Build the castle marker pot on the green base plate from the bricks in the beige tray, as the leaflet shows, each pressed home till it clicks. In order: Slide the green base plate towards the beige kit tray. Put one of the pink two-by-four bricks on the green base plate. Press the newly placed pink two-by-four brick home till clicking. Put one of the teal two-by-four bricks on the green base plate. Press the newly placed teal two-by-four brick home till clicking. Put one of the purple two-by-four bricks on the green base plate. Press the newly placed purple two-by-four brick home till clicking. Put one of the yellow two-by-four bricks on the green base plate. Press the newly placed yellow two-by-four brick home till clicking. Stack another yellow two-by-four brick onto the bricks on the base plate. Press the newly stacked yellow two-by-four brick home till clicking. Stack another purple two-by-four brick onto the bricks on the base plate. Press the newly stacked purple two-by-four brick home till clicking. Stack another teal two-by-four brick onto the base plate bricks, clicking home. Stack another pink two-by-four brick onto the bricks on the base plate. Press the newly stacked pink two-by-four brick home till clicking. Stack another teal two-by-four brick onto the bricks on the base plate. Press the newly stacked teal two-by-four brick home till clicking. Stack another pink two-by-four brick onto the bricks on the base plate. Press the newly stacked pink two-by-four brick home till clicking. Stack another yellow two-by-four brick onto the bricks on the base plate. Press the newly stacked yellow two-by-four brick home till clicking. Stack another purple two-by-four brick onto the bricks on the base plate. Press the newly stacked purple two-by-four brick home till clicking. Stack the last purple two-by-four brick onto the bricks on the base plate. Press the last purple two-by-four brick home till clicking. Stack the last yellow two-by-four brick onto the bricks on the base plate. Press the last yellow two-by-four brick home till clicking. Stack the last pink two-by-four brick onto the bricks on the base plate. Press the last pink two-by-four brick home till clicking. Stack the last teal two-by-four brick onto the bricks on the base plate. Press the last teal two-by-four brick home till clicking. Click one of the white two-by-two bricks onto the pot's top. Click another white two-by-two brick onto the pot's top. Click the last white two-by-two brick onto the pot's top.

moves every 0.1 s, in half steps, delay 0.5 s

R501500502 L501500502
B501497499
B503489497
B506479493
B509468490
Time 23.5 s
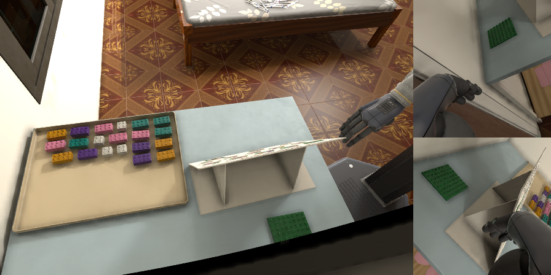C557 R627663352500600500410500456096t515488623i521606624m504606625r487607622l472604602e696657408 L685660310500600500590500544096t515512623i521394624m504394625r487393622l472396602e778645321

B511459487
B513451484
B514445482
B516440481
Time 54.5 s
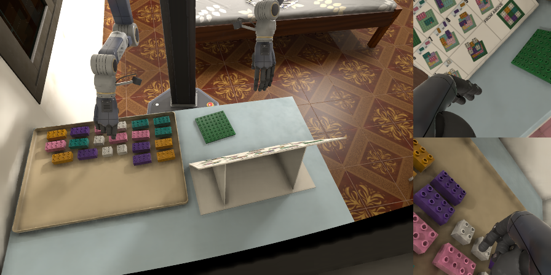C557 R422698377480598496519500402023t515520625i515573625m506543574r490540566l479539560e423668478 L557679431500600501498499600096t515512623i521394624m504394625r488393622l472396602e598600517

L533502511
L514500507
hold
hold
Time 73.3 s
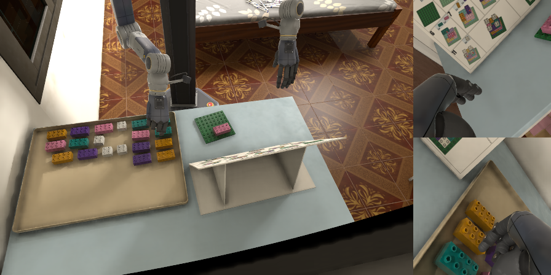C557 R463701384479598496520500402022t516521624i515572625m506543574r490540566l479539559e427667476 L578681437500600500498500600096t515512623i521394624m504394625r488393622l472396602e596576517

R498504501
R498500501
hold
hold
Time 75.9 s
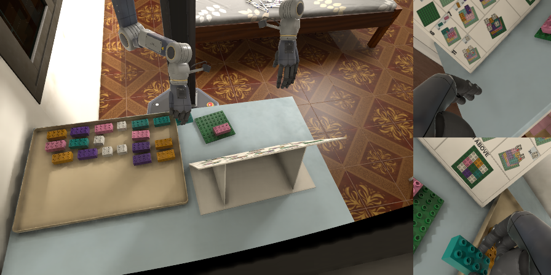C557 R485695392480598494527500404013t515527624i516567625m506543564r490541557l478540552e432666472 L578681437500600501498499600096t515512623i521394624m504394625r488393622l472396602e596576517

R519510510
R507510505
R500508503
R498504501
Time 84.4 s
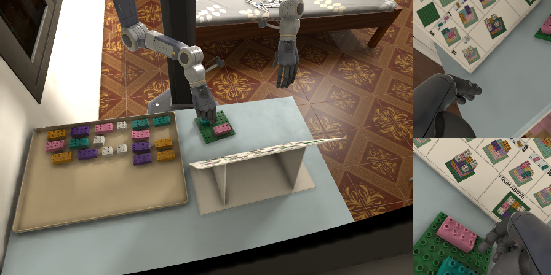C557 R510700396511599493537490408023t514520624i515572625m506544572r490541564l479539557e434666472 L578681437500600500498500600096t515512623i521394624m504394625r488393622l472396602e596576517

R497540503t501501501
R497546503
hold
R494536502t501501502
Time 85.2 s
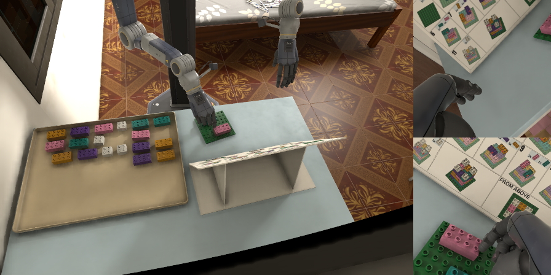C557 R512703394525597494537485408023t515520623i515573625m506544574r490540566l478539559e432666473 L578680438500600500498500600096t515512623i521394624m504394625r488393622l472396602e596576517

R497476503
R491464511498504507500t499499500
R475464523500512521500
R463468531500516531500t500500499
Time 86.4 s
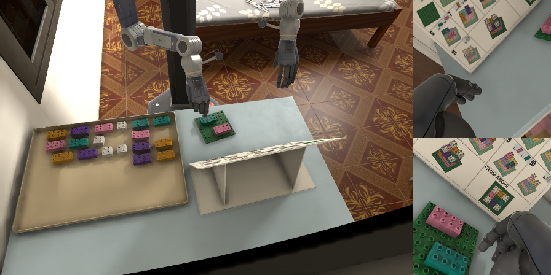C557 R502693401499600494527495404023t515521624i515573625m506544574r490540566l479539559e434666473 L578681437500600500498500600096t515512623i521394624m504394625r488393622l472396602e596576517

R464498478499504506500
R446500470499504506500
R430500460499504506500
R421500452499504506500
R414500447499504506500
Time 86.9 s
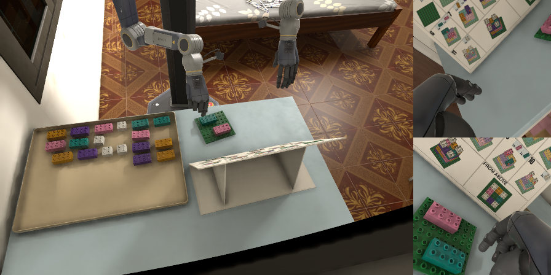C557 R501693401497600494527496404023t515521624i515573625m506544574r490540566l479539559e434666473 L578681437500600500498500600096t515512623i521394624m504394625r488393622l472396602e596576517

R412502448499504506500
R411504447499504506500
R412504448501506507500
R412504448501506507500
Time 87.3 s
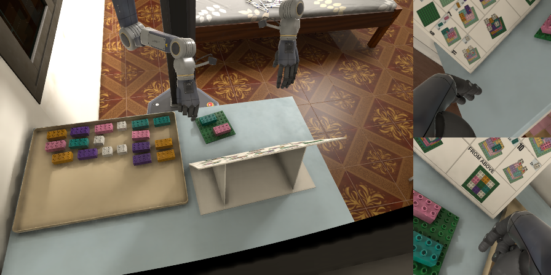C557 R490693394492600495524497403023t515521624i515573625m506544574r490540566l479539559e432666473 L578681437500600500498500600096t515512623i521394624m504394625r488393622l472396602e596576517

R412506448499504506500
R418508452499504506500
R430510460499504506500
R446512470499504506500
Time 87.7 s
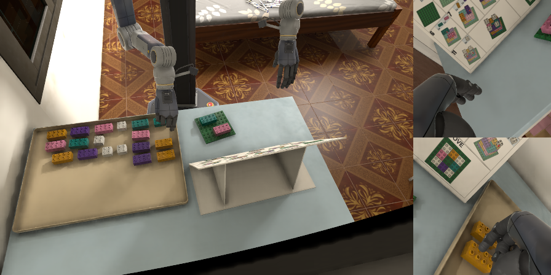C557 R471694383488599495521498402023t515521624i515573625m506544574r490540566l479539559e429666473 L578681437500600500498500600096t515512623i521394624m504394625r488393622l472396602e596576517

R465514480498504504500
R481514490
R492510496
R496508501
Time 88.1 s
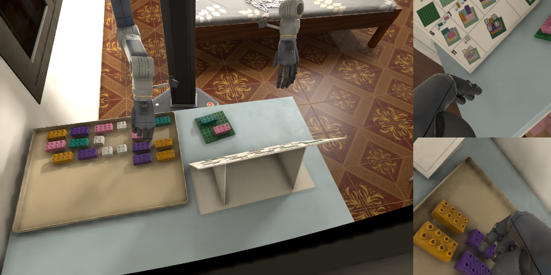C557 R452696371483598497517500402023t515521624i515573625m506544574r490540566l478539559e428666469 L578681437500600500498500600096t515512623i521394624m504394625r488393622l472396602e596576517

R497506503
R500504503
R500502503
hold
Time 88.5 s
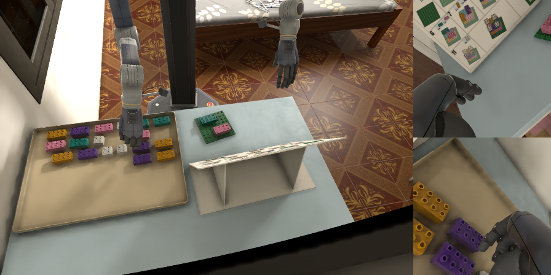C557 R444699366480598497515500401023t515521624i515573625m506544574r490540566l478539559e427665466 L578681437500600500498500600096t515512623i521394624m504394625r488393622l472396602e596576517

R498500501
hold
hold
R497510503
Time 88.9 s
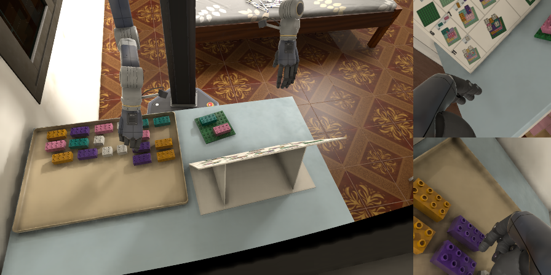C557 R443700366480598497515500401023t515521624i515573625m506544574r490540566l479539559e427665467 L578681437500600500498500600096t515512623i521394624m504394625r488393622l472396602e596576517

R498522504501500502500
R498526504
R498522501
R498516501
R498510501
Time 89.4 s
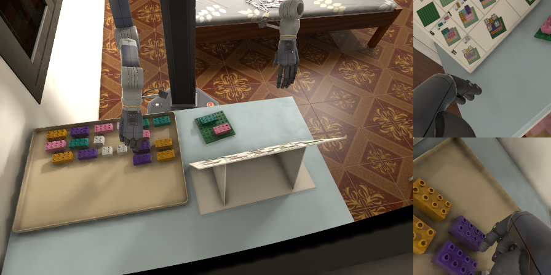C557 R444701366480598497515500401023t515521624i515573625m506544574r490540566l478539559e427665467 L578681437500600500498500600096t515512623i521394624m504394625r488393622l472396602e596576517

hold
hold
hold
Rt500505500i500496500
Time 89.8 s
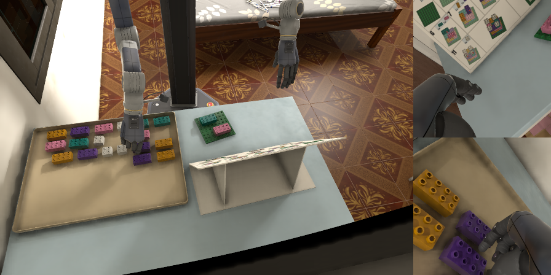C557 R443706367479598498515501401023t515521624i515573625m506544574r490540566l479539559e427665468 L578681437500600500498500600096t515512623i521394624m504394625r488393622l472396602e596576517

hold
Rt500505500
Rt500504500i500496500
Rt500505499i500496499
Rt501517495i502483495m500500498r500501498l500500498
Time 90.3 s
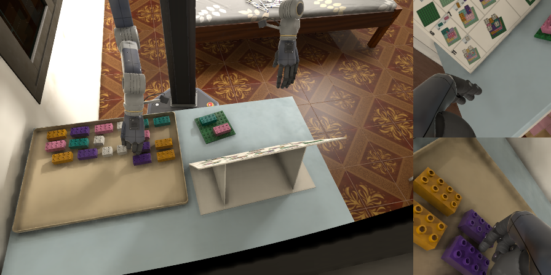C557 R443707367479598497515501401023t515521624i515573625m506544574r490540566l479539559e427665468 L578681437500600500498500600096t515512623i521394624m504394625r488393622l472396602e596576517

Rt503529490i504472490m500500497r500500497l501500497
Rt503532487i505469487m500500497
R498494501i505468487m500500497r500500497l501501497
R498486501t503532487m500500497r500500497
R498476501i504468487m500500497l500501498
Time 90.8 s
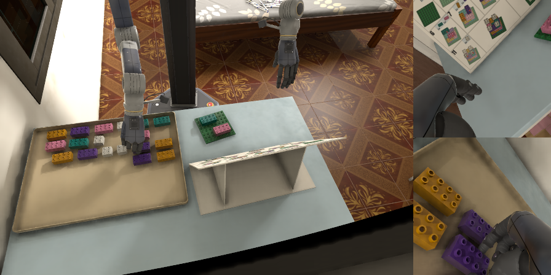C557 R443707367479598497515501401016t515526624i515569625m506544574r490540566l478539559e427665468 L578681437500600500498500600096t515512623i521394624m504394625r488393622l472396602e596576517

R500466503499496498500m500500497r500500497l500500498
R509464508499486498500t507531488m500500497l500500498
R526468515500472500500
R544474521501464502500m500500497r499501498l500501498
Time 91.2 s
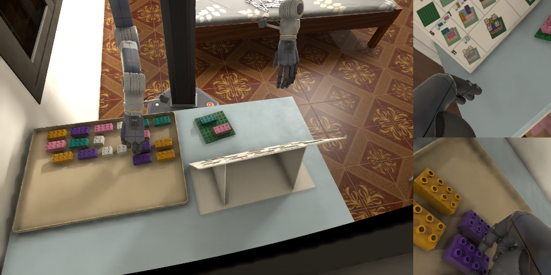C557 R443706366479598497515501401013t515528624i518568625m506544570r491540562l479539556e427665468 L578681437500600500498500600096t515512623i521394624m504394625r488393622l472396602e596576517

R554482528500464500500
R561488530500464500500
R561492530500462500500t502532487m500501498r500501498l500501499
R563494531500462500500
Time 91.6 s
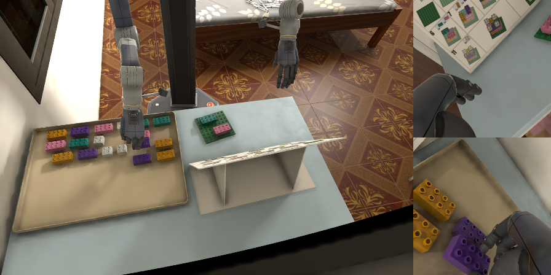C557 R445699367480598495522500403013t515528624i515568625m507544566r491540559l479540553e427665468 L578681437500600500498500600096t515512623i521394624m504394625r488393622l472396602e596576517

R563496531500462497500
R561496530500464497500
R561498530500464500500t501532487r500502499
R563498528500462500500
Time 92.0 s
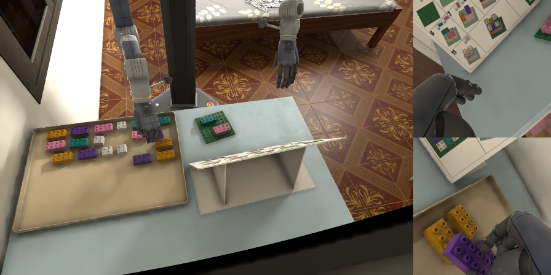C557 R458696372481598490548500413013t517528624i515568625m507544564r490541558l479541552e426666469 L578681437500600500498500600096t515512623i521394624m504394625r488393622l472396602e596576517

R563498528502462499500
R561496530502464499500
R561496530500464500500
R561496530499464498500
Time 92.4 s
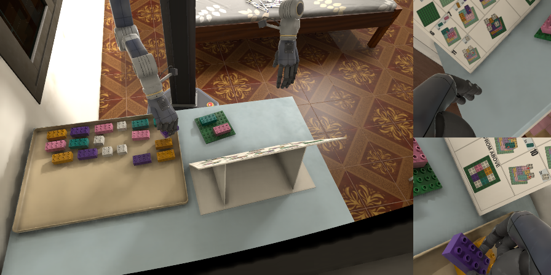C557 R472695378485598485571500430014t517528624i515568625m507545562r490542556l478542551e427666469 L578681437500600500498500600096t515512623i521394624m504394625r488393622l472396602e596576517

R561498530500462497500
R561498530502462499500
R561496530500462500500
R561498530500464500500
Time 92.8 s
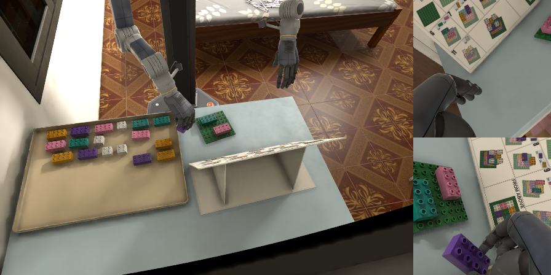C557 R487695384489598482588501452014t515528624i515568625m507545562r490543555l478542551e428665467 L578681437500600500498500600096t515512623i521394624m504394625r488393622l472396602e596576517

R561500530502464499500
R556500526500464497500
R552500524499462498500
R544500521500462500500
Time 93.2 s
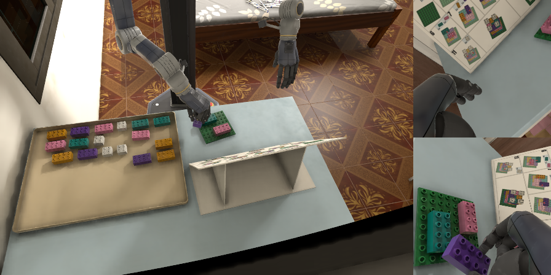C557 R501695390495598480598501480014t515528624i515568625m507545562r490543555l478542551e431663462 L578681437500600500498500600096t515512623i521394624m504394625r488393622l472396602e596576517

R535502517500464500500
R526504512500468497500
R516506510500474497500
R508508506500484500500
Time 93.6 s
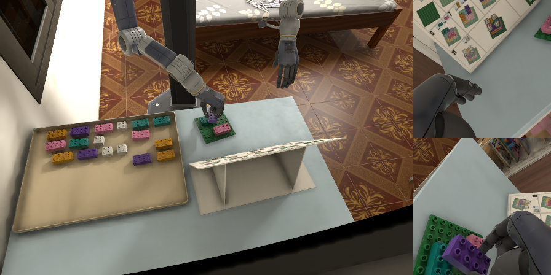C557 R514695395501598479600500507014t515528624i515568625m507545562r490543555l478542551e435660456 L578681437500600500498500600096t515512623i521394624m504394625r488393622l472396602e596576517

R501508504500494500500
R500506503
R498506501
hold
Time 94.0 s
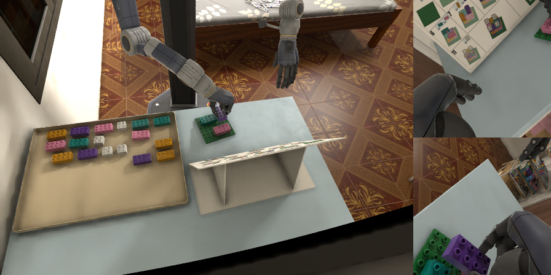C557 R522696398507598480594500533014t515528624i515568625m507545562r490543555l478542551e440655450 L578681437500600500498500600096t515512623i521394624m504394625r488393622l472396602e596576517

R498500501
hold
hold
R497506500508498504500
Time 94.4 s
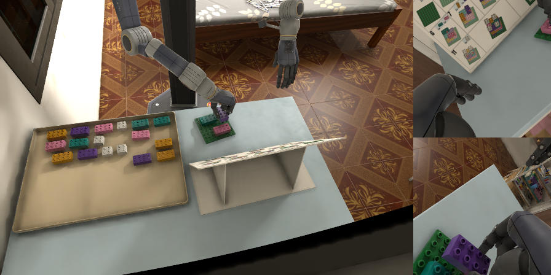C557 R523698399508598481593500537014t515528624i515568625m507545562r490543555l478542551e441654449 L578681437500600500498500600096t515512623i521394624m504394625r488393622l472396602e596576517

R497514500518496506500
R498516501
R498516501
R496514498500500500500
R496512498
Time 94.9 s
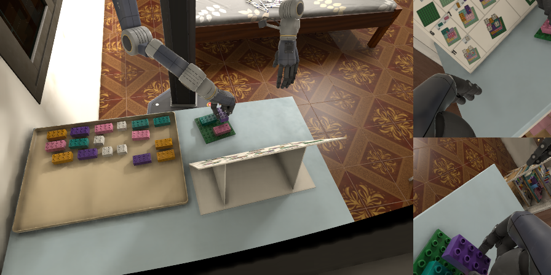C557 R523698399508598481593500537014t515528624i515568625m507545562r490543555l478542551e441654449 L578681437500600500498500600096t515512623i521394624m504394625r488393622l472396602e596576517

R497510500
R497510500
R498506501
R498506501
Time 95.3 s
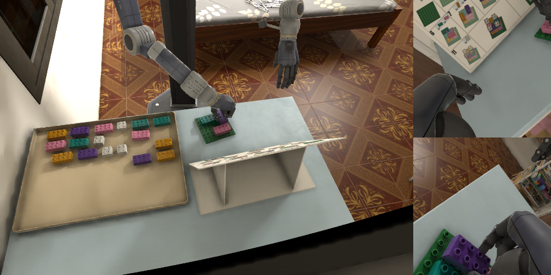C557 R523702399505599489592499539014t515528624i515568625m507545562r490543555l478542551e444651446 L578681437500600501498499600096t515512623i521394624m504394625r488393622l472396602e596576517

R497512503
R497516503
R497524503
R497530503
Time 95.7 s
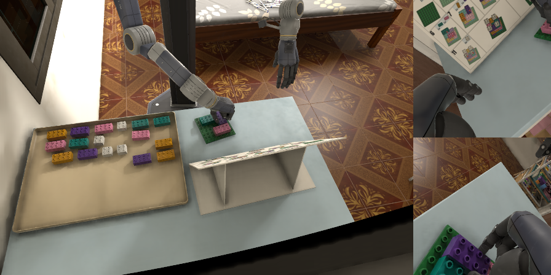C557 R523705398505599489592499539014t515528624i515568625m507545562r490543555l478542551e445650446 L578681437500600500498500600096t515512623i521394624m504394625r488393622l472396602e596576517

R497530503
R495526504
R495520504
R495514504
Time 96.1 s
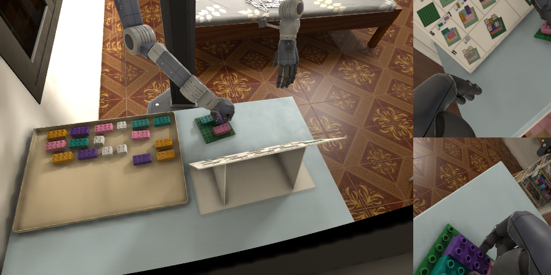C557 R523706398506599489592499539014t515528624i515568625m507545562r490543555l478542551e445650446 L578681437500600500498500600096t515512623i521394624m504394625r488393622l472396602e596576517

R495508504
R497506503
R497506503
hold
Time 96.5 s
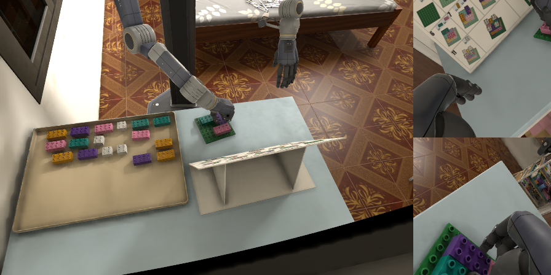C557 R523707398506599488592499539014t515527624i515567624m507545562r490543555l478542551e445650446 L578681437500600500498500600096t515512623i521394624m504394625r488393622l472396602e596576517

hold
Rt502517495i503484495
Rt500499500i500499500
Rt500498500i500501500
